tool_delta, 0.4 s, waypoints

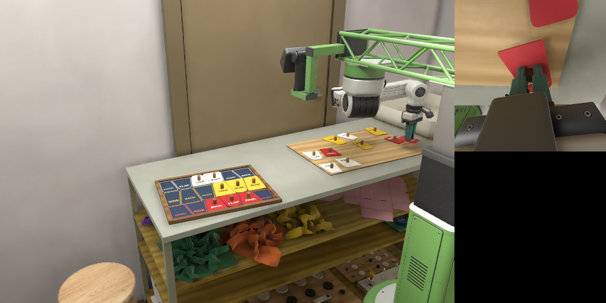R 844 692 1741, 0 100 0, 81 0 58, 12. Base. Camera 762, -1 39 92, 100 3 0

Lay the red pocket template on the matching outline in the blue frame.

R603397491500500507488 B500500500
